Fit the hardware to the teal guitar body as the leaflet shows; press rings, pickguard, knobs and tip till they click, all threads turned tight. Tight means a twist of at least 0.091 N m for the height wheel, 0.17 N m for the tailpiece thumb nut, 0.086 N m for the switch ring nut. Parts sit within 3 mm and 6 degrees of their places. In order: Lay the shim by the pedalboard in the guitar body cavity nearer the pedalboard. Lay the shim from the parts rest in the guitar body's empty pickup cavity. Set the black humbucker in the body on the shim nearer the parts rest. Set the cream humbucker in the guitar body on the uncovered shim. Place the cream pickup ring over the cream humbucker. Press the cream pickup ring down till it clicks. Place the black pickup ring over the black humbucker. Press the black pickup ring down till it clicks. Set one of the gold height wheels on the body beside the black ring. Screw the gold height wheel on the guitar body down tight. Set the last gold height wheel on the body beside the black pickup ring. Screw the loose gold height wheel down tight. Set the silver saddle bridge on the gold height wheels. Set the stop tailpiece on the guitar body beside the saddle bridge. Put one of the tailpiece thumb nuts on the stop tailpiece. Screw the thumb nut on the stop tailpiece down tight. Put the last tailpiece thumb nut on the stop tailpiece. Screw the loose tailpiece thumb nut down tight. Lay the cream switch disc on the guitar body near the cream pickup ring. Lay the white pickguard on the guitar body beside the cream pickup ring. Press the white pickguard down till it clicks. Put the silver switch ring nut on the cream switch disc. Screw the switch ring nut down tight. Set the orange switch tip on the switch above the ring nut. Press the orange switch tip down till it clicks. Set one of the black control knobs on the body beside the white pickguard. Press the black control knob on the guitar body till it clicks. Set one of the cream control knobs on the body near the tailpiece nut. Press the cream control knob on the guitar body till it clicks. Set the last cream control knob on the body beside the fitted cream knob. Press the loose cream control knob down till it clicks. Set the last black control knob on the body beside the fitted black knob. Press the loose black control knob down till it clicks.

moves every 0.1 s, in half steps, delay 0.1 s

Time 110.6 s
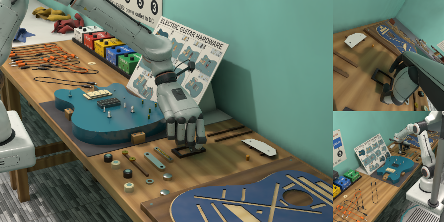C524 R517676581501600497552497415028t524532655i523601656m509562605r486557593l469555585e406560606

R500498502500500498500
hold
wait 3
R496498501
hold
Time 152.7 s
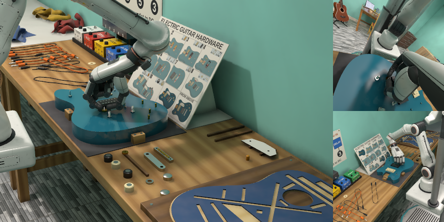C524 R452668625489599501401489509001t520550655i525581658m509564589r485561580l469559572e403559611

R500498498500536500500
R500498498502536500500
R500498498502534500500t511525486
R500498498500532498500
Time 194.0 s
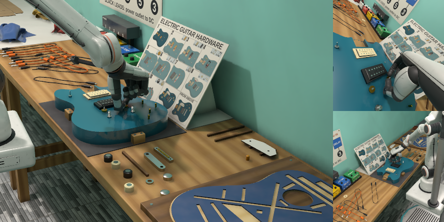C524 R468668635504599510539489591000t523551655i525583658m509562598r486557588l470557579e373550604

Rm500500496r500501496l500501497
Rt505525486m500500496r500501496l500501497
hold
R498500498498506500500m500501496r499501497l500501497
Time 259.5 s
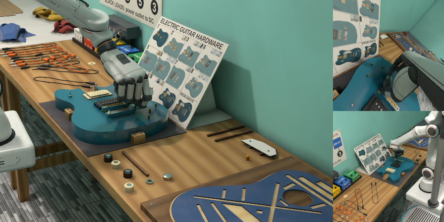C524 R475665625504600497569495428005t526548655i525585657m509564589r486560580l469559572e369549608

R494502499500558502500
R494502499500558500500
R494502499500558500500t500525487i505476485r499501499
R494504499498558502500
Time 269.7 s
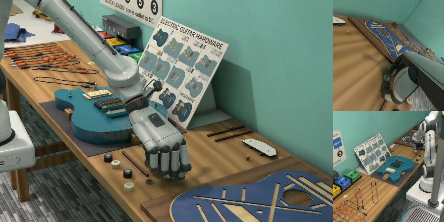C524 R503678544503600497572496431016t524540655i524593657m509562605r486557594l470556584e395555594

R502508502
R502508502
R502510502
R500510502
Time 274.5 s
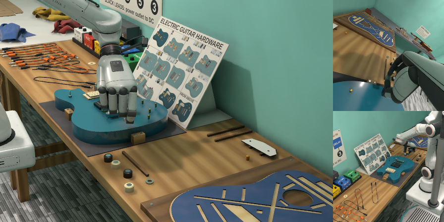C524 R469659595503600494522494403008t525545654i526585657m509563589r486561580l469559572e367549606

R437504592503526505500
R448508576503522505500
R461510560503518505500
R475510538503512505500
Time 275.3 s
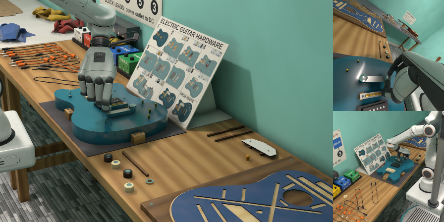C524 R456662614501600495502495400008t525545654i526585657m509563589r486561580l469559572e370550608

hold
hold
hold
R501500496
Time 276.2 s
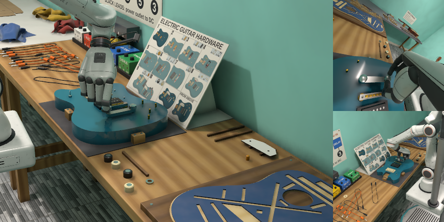C524 R456662614500600496503496400008t525545655i526585656m509563589r486561580l469559572e370550608

R506504499502500498500
hold
R498502500
R498502500
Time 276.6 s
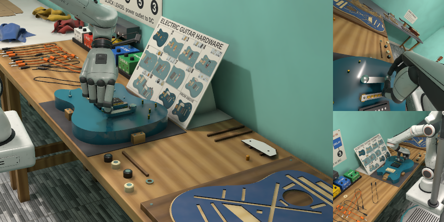C524 R457663614501600497503497400008t525545655i526585656m509563589r486561580l469559572e371550608

R500504498
R500504498
hold
hold
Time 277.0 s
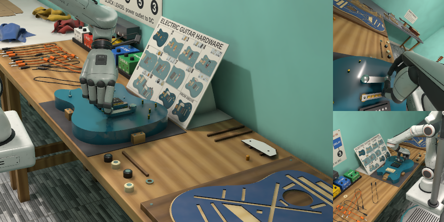C524 R457664614501600497503497400008t525544655i526585656m509563589r486561580l469559572e371550609

R498502500
Rt501504498i501496498
R498502498t500501499i500499499
Rt500499500i500501500
Rt500499500
Rt500498500i500502500
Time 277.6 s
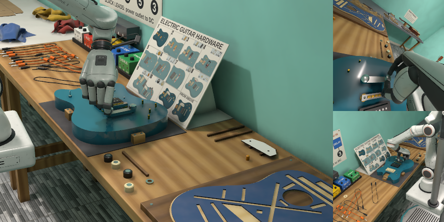C524 R457664614501600497502497400011t525542654i526586656m509563589r486561580l469559572e371550609

Rt500498500i500503500
R500500500t500497500i500503500
hold
Rt500500501i499502500m500499506r500497504l501498503
Rt500502500i499502500m500498510r500496505l501497505
Rm500498510r500498508l501497508
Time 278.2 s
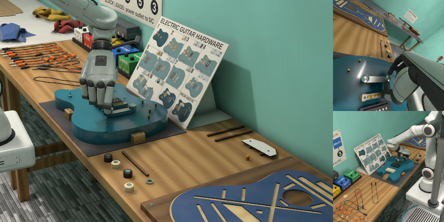C524 R457664614501600497502497400014t525540655i525590656m509562593r486559582l469558574e371550609

R494500501500500502500m499500508r500499505
R485500503m499501506r500500503l501499505
R475500502m500500503r500500503
R470498499m500500502r500500503l500500503
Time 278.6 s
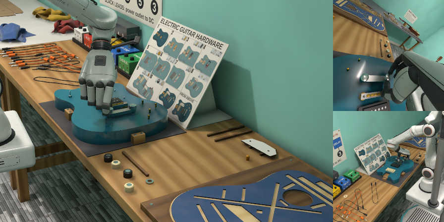C524 R455665614500600497503497400013t525542654i525591656m509562604r486557589l470555582e370550608

R480498498r500500503
Rr500500503
hold
hold
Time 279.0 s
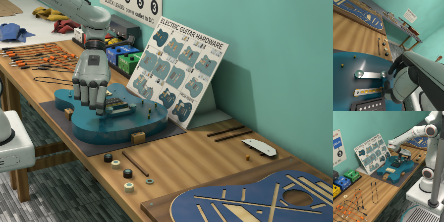C524 R451665614500600497503497400013t525542654i525591656m509561605r486557593l469555584e367549607

R507498485
R517498471
R546498480
R567500502t500501500
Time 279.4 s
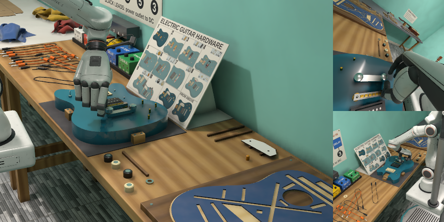C524 R454664611500600497502497400016t522539655i525591656m509561605r486557593l469555584e370549608

R550500529498500500500t505506499
R500502547t505508498
R451498536t501502500
R428500506
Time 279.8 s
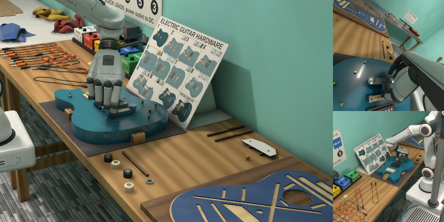C524 R460664618500600496503496400013t525543654i525594657m509561605r486557593l469555584e374550610

R448502473t499499500i500493498
R500500451t499499500i500495499
R547500462i500499500
R568498494
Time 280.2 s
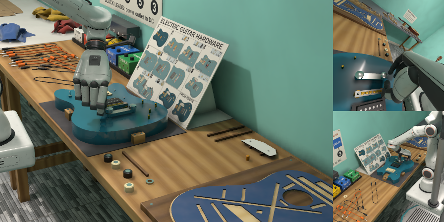C524 R454665611500600497503497400014t523540655i525591657m509561605r486557593l469555584e370549608

R548500529t505505499
R502502547t505508498
R451500536t501502500
R430498506
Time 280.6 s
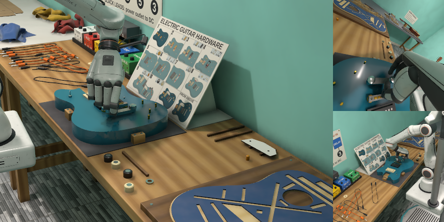C524 R460664618500600496503496400013t525543654i525594658m509561605r486557593l469555584e374550610

R448500471
R500498451i500495498
R547500462t500499500i500499500
R570500494
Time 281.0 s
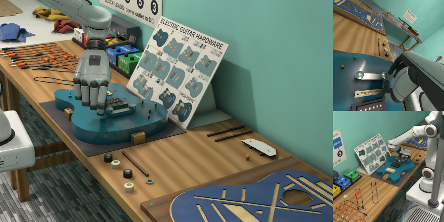C524 R454664611500600497503497400014t523541655i524591657m509561605r486557593l469555584e370549608

R548500527t505505499
R500502547t504507498
R451498536t501502499
R430498504
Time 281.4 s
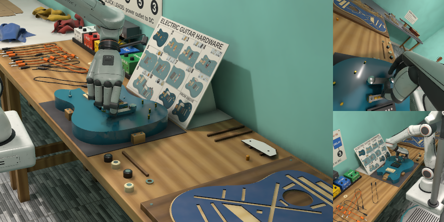C524 R460664618500600496503496400014t525543655i525594658m509561605r486557593l469555584e374550610

R448500471t499499500i500493497
R500498451i500495497
R547500462i500499499
R570500492
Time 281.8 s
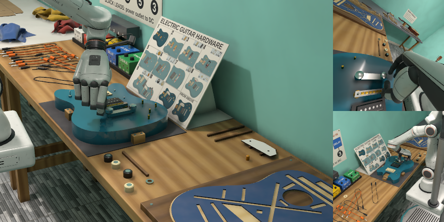C524 R454664611500600497503497400015t521540655i525591656m509561605r486557593l469555584e370549608

R548502529t506506500i500500501
R502504547t506508499
R451500536t502502499
R428498506t500500499
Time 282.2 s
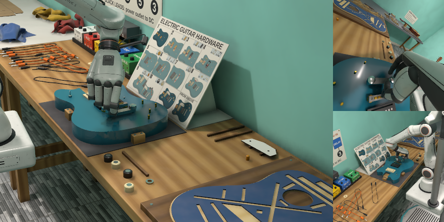C524 R460664618500600496503496400013t525543655i525594658m509561605r486557593l469555584e374550610

R448500471t499499500i500493497
R498498451i500494498
R549500462i500499500
R570500494
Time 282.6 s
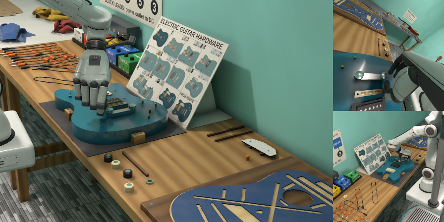C524 R454664611500600497503497400014t522540655i525591656m509561605r486557593l469555584e370549608

R548500527
R502502547t505508499
R453498536t501502500
R428500507
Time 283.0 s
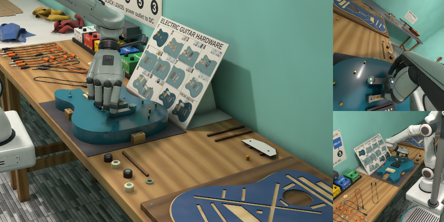C524 R460664618500600496503496400013t525543655i525594658m509561605r486557593l469555584e374550610

R439502487t499499500i500493498
R481498478i500494498
R502500480i500499499
hold
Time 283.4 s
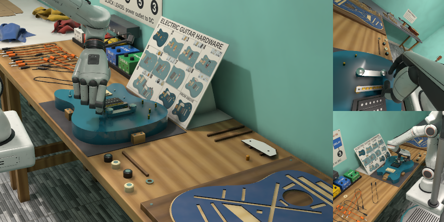C524 R451664615500600497502497400012t525542655i524591657m509561605r486557593l469555584e368549607

R500498498
hold
hold
hold
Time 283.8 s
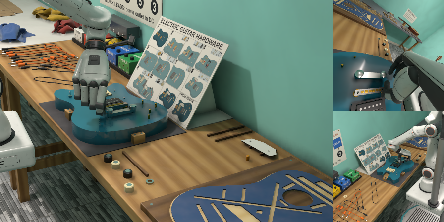C524 R451664614500600496502496400013t525542655i525591656m509561605r486557593l469555584e368549607

R507500485
R519500471
R549500478
R567500500
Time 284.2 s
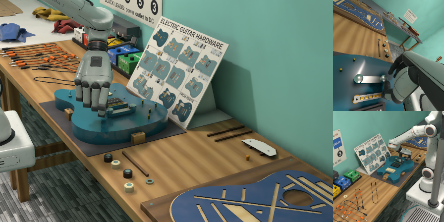C524 R455664611499600497502497400018t518537656i525591656m509561605r486557593l469555584e370549608

R548502529t507506499
R502502547t505508498
R451498538t501502499
R428498506
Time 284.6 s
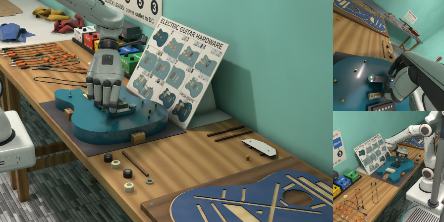C524 R459664618500600496503496400015t525543654i524597658m509561605r486557593l469555584e374550610

R448502471t499499500i500493498
R498500451i500495499
R547500464i500499500
R570500494
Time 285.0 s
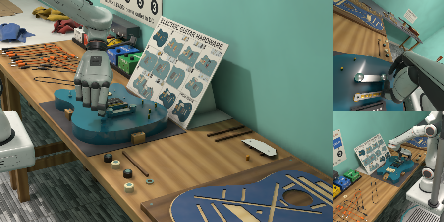C524 R455664611500600497503497400017t519538655i524591656m509561605r486557593l469555584e370549608

R548502527
R500502547t505507499
R451498536t501502500
R428498506
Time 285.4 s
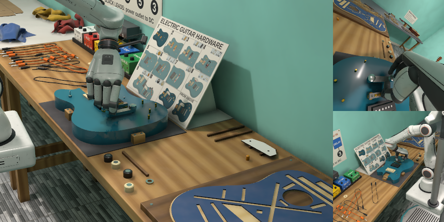C524 R459664618500600496503496400015t525543654i524597658m509561605r486557593l469555584e374550611

R446502470t499499500i500493498
R498500451
R547500462i500499500
R570500494
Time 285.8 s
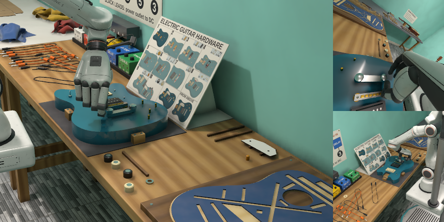C524 R455664611500600497502497400017t519538655i524591657m509561605r486557593l469555584e370549608

R550502527
R502504547t505507499
R451498536t501502500
R428498504
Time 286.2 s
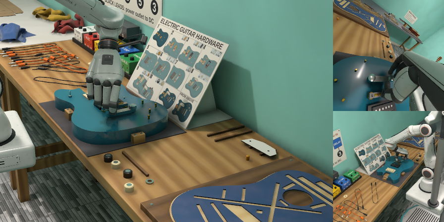C524 R458664618500600496503496400015t525543655i524598658m509561605r486557593l469555584e374550610

R448502471t499499500i500493498
R498500451i501494498
R549500462i500498499
R570498492i500499500
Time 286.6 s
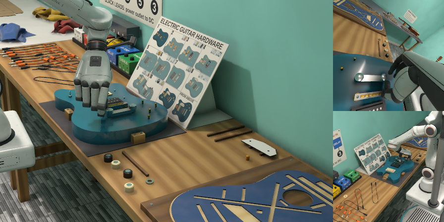C524 R455664611500600497502497400017t519538655i525590656m509561605r486557593l469555584e370549608

R548500527t506505499i500501500
R502504547t505507499
R451500536t501502500
R428498507
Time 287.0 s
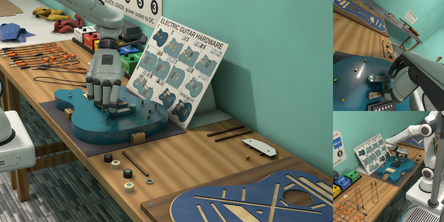C524 R458664618500600496503496400015t525543655i525597658m509562605r486557593l469555584e374550610

R442500486t499499500i500493498
R484500477i500494499
R502500480i500498500
Ri500500501
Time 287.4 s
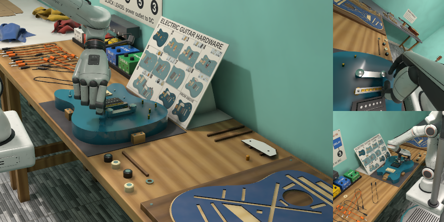C524 R451664614500600497502497400012t524542655i525590656m509561605r486557593l469555584e368549607

Ri500501500
hold
R501500496
R507500483
R519500473
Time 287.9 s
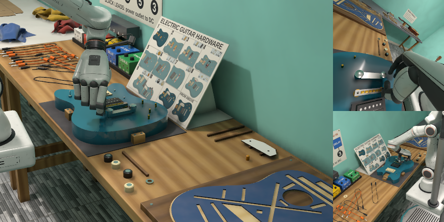C524 R452664613500600496502496400013t524542655i525591657m509561605r486557593l469555584e368549607

R546498482
R567498502t501501500
R548502529t506505499
R500504547t505507499
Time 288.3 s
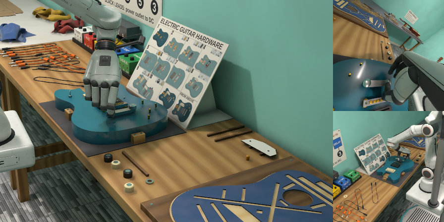C524 R462664614499600497503497400014t524541655i525591657m509562605r486557593l469555584e376550611

R451500536t501502500
R428498507
R442500486t499499500i500493498
R484502477500494500500
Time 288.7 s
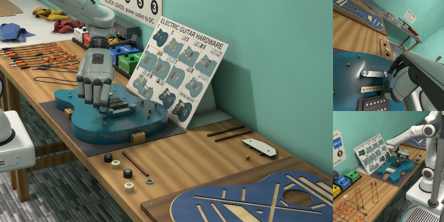C524 R451664617500600496503496400012t525543655i525592657m509561605r486557593l469555584e368549608

R516504480500466502500i500499500
R530502493498436500500
R527500499498430500500
R520498502500442498500
